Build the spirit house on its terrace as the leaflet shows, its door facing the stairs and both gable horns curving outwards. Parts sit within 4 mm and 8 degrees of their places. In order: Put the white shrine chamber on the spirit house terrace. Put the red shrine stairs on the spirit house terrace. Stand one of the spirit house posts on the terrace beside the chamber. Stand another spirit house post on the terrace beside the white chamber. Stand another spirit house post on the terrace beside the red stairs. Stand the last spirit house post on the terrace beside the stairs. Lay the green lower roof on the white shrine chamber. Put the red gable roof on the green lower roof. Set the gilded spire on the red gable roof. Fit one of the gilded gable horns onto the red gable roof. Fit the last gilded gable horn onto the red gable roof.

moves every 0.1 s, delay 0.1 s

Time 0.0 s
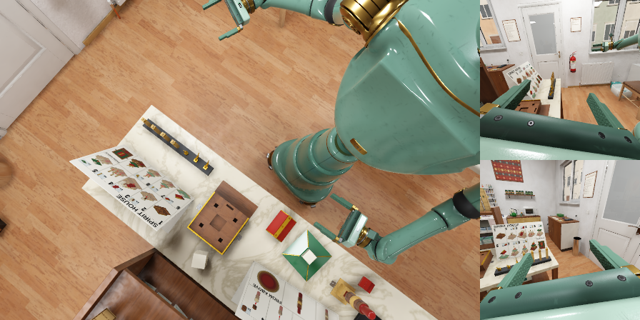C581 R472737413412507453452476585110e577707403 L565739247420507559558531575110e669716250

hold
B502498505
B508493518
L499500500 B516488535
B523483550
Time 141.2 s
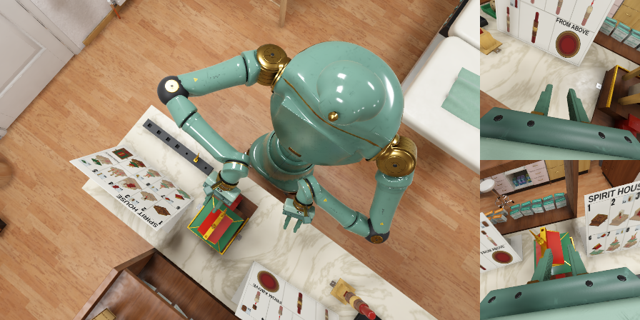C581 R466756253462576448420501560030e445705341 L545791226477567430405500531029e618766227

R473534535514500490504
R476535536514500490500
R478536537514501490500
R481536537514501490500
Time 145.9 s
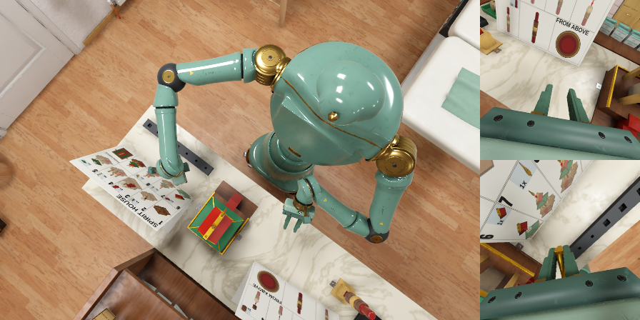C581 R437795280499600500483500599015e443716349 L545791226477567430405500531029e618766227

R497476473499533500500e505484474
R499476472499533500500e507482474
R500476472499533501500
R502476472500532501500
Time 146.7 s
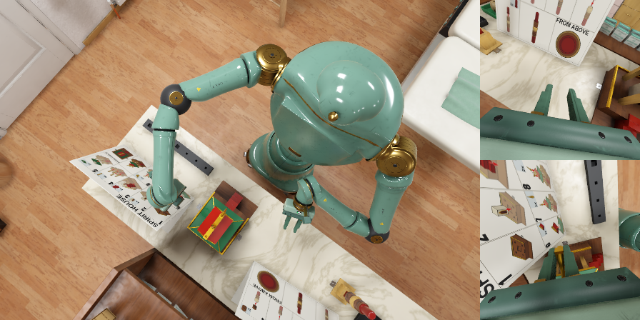C581 R438775256499600500573500568015e451704326 L545791226477567430405500531029e618765227

R509478473499533501500e519486472 Le500500499
R512479473499533501500
R514478473499533500500e519494474
R515479473499533500500e519500474
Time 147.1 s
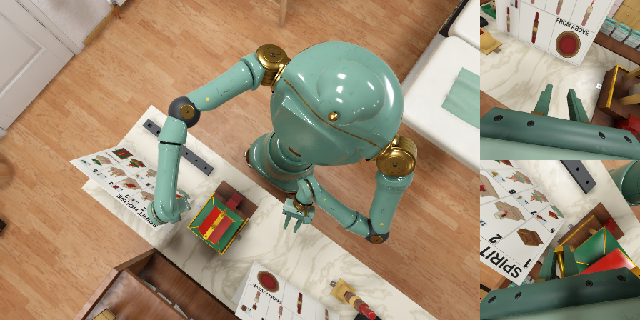C581 R442766244499600500597501525015e459700314 L545791226477567430405500531029e618766227

R516481474499533500500e521504474
R519483475499532500500e522504474
R522484476499533500500e524503475
R526484476499533501500e528505475 Le500501501
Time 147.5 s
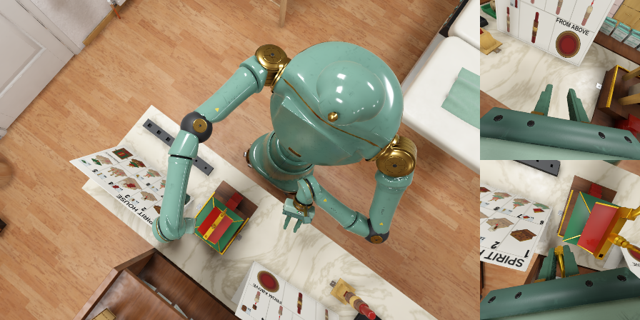C581 R452757231500600500595500470015e468701303 L545791226477567430405500531029e618765227

R530487476500532501500e531507476
R534493479500526500500e527506479 Le500503501
R535498483499518500500
R526506491499509500500
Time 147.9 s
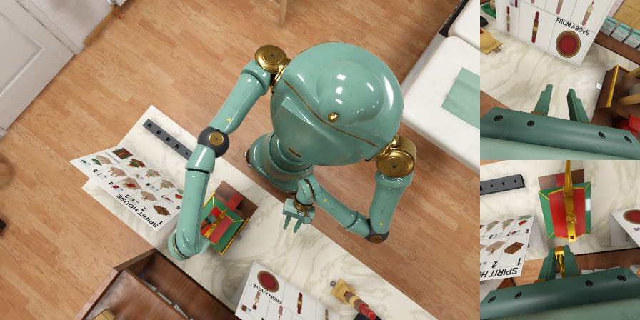C581 R466755223499600500580501440015e479703295 L545791226477567430405500531029e618766227

R514512498500503500500
R504508500
hold
hold
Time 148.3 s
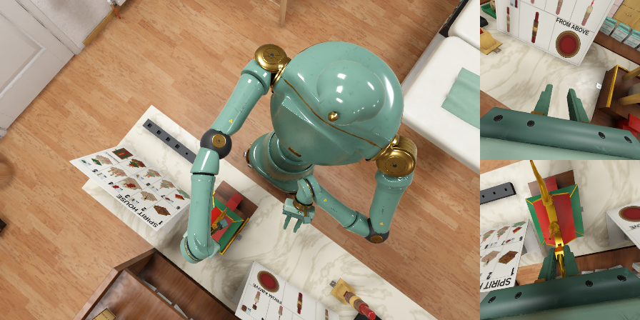C581 R468758222499600500579501439015e479704294 L545792226477567430405500531029e618766227

hold
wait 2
R500500500
R500501500
R500503500500501499500
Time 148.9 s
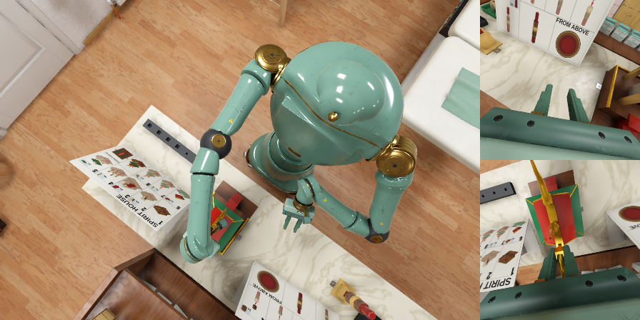C581 R468758222499600500579501439015e479704294 L545791226477567430405500531029e618766227

R500503500
R500504500499500499500
R500504500
R499504500
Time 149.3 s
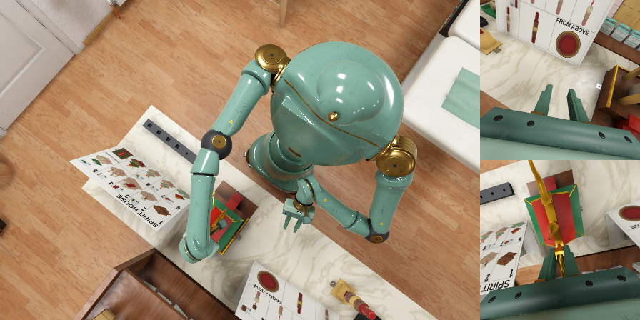C581 R467760222501600499579499439015e479705294 L545791226477567430405500531029e618766227

R500504500
R501505500
R500505501
R500504501
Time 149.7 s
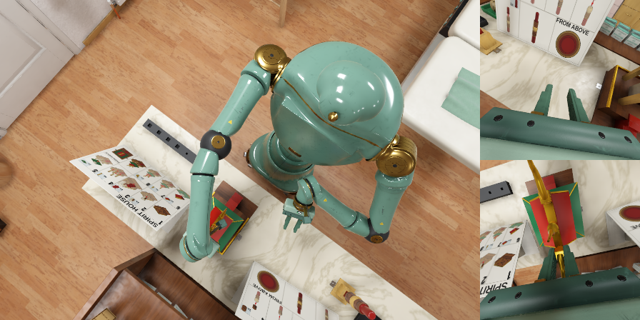C581 R467762222501600499579499439015e479707294 L545791226477567430405500531029e618766227

R500504500
R500504500
R501504500
R500504501
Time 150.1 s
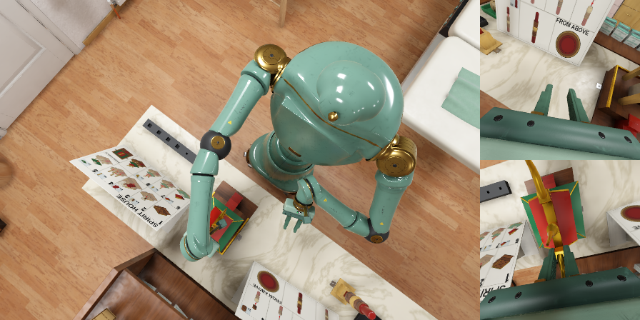C581 R467764222501600499579499439015e479708294 L545791226477567430405500531029e618766227

hold
hold
R501500500
hold
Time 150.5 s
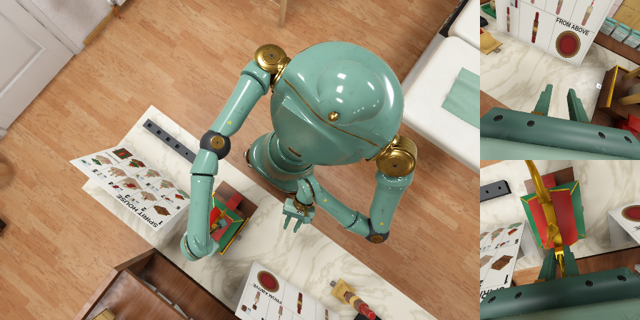C581 R467765222501600499579499439015e479708294 L545791226477567430405500531029e618766227

R501500500500500500515
hold
R500500501
hold
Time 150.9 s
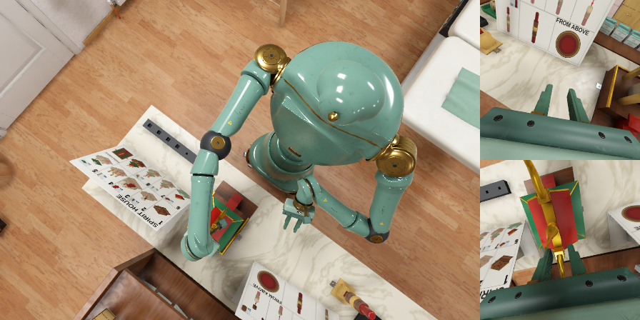C581 R467765222501600499579499439030e479708294 L545791226477567430405500531029e618766227

R500498501
R501490500
R501481500
R500475501
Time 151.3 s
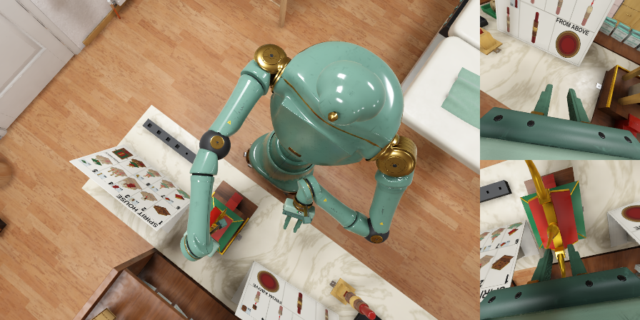C581 R467762222501600499579499438030e479706294 L545791226477567430405500531029e618766227

R499473503
R493474513
R486476525
R481487537e459482536
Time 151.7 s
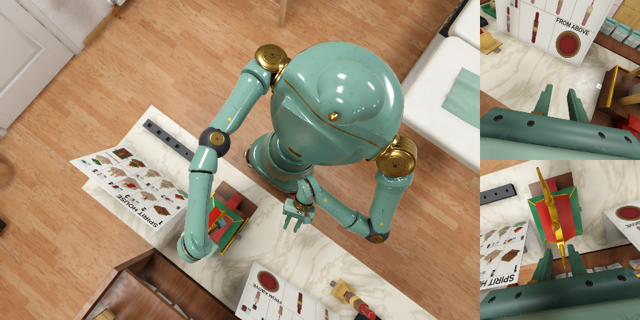C581 R465751225500600499579499438030e472699300 L545792226477567430405500531029e618766227

R478498543 L500499501
R477505545
R478507543501500499530
R480507541
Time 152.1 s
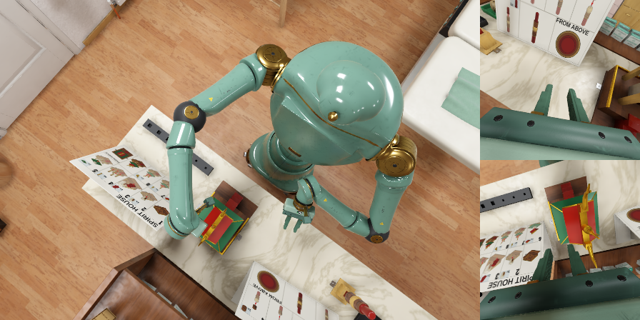C581 R455751245500600499579499439035e456696319 L545791226477567430405500531029e619766227

R482505537
R486503528
R490502519
R495501510
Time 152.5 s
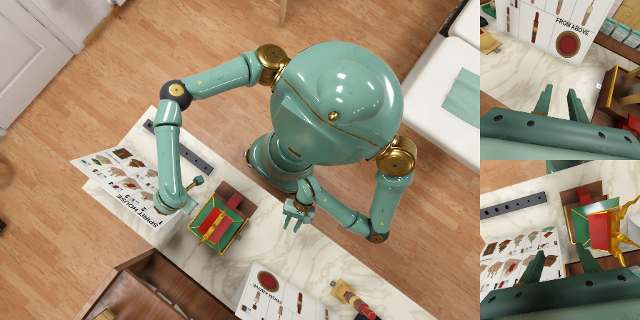C581 R449752257501600499579499439060e450697331 L545791226477567430405500531029e619766227

hold
hold
hold
hold
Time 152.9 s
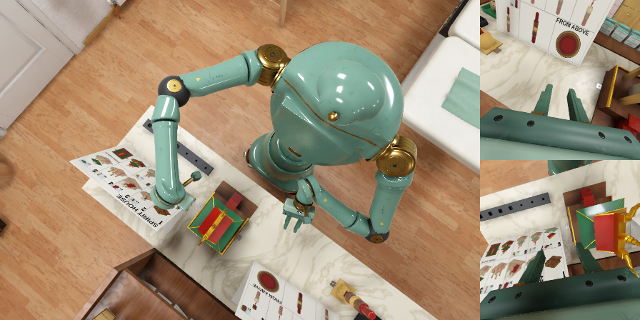C581 R448752258501600500579499438060e449697331 L545791226477567430405500531029e619766227

hold
hold
hold
hold
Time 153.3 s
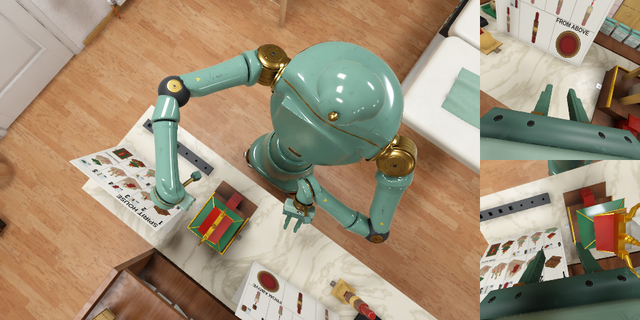C581 R448752258501600500579499438060e450697331 L545791226477567430405500531029e619766227

hold
hold
hold
hold
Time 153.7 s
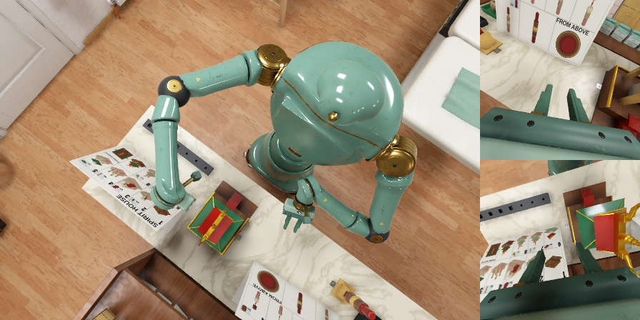C581 R449752258501600500579499438060e450697331 L545791226477567430405500531029e619766227

done
